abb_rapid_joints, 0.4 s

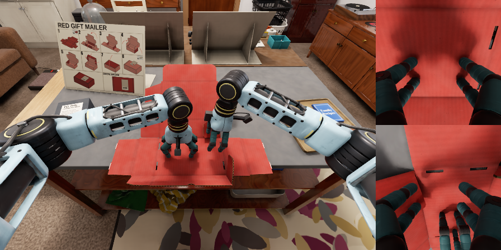R joints 66 30 -69 91 75 -95 -122, 488 -93 828, -4 10 -99, -100 3 4, 61, tips 18 -39 131, 19 39 131, -19 39 131, -19 -37 131. L joints 73 20 -84 90 74 -90 -21, 461 29 797, 0 0 -100, 0 100 0, 62, tips 19 39 131, 19 -39 131, -19 -39 131, -19 39 131. Torso joints 608. Base. Head 0 49. Camera 129 0 1311, 66 0 -75, 0 -100 0
T_ROB_R: MoveAbsJ [66.4,29.9,-68.7,90.9,74.8,-95.1,-121.8], vmax, fine, tool0;
T_ROB_R: g_MoveTo 61.4;
T_ROB_R: Set_thumb [18.0,-39.0,130.6];
T_ROB_R: Set_index [18.6,38.6,131.3];
T_ROB_R: Set_middle [-18.6,39.4,131.0];
T_ROB_R: Set_ring [-18.6,-37.4,131.2];
T_ROB_L: MoveAbsJ [72.8,19.9,-83.9,89.7,73.6,-90.1,-20.8], vmax, fine, tool0;
T_ROB_L: g_MoveTo 61.5;
T_ROB_L: Set_thumb [18.7,38.5,131.3];
T_ROB_L: Set_index [18.6,-39.2,131.1];
T_ROB_L: Set_middle [-18.6,-39.1,131.2];
T_ROB_L: Set_ring [-18.6,39.0,131.3];
Set_torso [608.4];
Set_base [0.0,0.0,0.0];
Set_head [0.1,48.6];

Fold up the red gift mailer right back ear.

T_ROB_R: MoveAbsJ [70.3,25.6,-70.9,89.2,72.1,-99.7,-121.5], vmax, fine, tool0;
T_ROB_R: g_MoveTo 61.7;
T_ROB_R: Set_index [18.6,38.8,131.3];
T_ROB_R: Set_middle [-18.6,40.2,131.0];
T_ROB_R: Set_ring [-18.6,-37.5,131.2];
T_ROB_L: MoveAbsJ [71.7,20.0,-84.6,89.7,72.8,-88.8,-20.9], vmax, fine, tool0;
T_ROB_L: g_MoveTo 69.4;
T_ROB_L: Set_thumb [18.6,39.5,131.3];
T_ROB_L: Set_index [18.6,-45.3,132.1];
T_ROB_L: Set_middle [-18.6,-39.1,131.5];
T_ROB_L: Set_ring [-18.6,39.6,131.5];
Set_torso [607.4];
Set_base [0.1,0.0,0.0];
